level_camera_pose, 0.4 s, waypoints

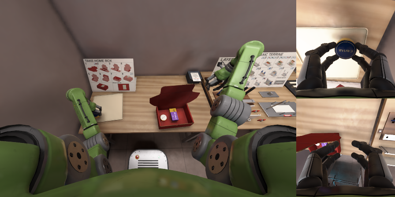R 418 514 419, -17 98 -1, 98 17 8, 30, tips 18 -23 147, 18 23 147, -18 23 147, -18 -23 147. L -411 716 318, 0 100 0, -99 0 -12, 45, tips 19 30 146, 18 -31 146, -18 -25 146, -18 25 146. Base. Head 0 57. Camera 785, 0 84 54, 100 0 0
R604629355483598499598517508030t500500500i500500500m500500500r500500500 L397679330500600500401500488045t500500500i500500500m500500500r500500500 B500500500 E500500

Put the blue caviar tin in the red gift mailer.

R605629355483598499598518508030 L421668335500600500407500463030t499487496i500520494m500518494r500481494
